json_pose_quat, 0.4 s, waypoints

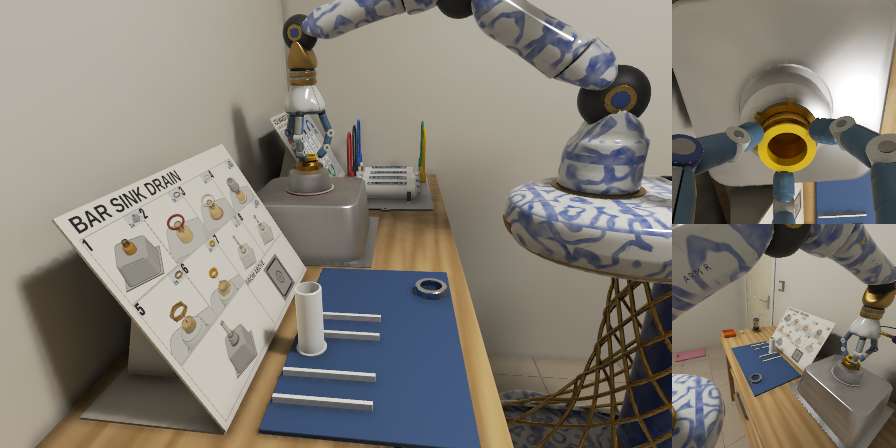R 652 -84 1011, 0 1 -100, -82 57 0, 42, tips 0 -26 146, 27 15 147, -26 15 147. Base. Camera 433 873 1202, 15 -92 -35, -99 -15 -4
{"arm": {"position": [0.652, -0.084, 1.011], "rotation": [0.003, -0.466, 0.885, 0.002], "gripper": 0.042, "thumb": [0.000, -0.026, 0.146], "index": [0.027, 0.015, 0.147], "middle": [-0.026, 0.015, 0.147]}, "base": [0.000, 0.000, 0.000]}

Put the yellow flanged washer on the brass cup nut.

{"arm": {"position": [0.652, -0.084, 1.002], "gripper": 0.027, "thumb": [0.000, -0.025, 0.146], "index": [0.024, 0.014, 0.146], "middle": [-0.022, 0.013, 0.147]}}
